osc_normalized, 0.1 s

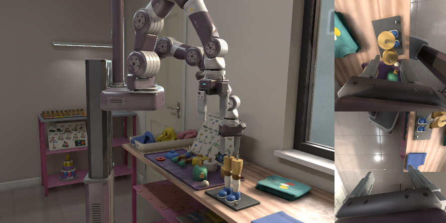R 303 -396 440, 0 0 -100, 81 58 0, 94. L 452 -75 221, 0 0 -100, -99 -14 1, 57. Base. Camera 92 -1397 606, 5 99 -15, 100 -5 1

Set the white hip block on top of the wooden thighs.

[0.000, 0.000, 0.000, 0.000, 0.000, 0.000, -1.00, -0.008, 0.086, 0.048, 0.001, 0.008, -0.028, -0.21, 0.000, 0.000, 0.000]
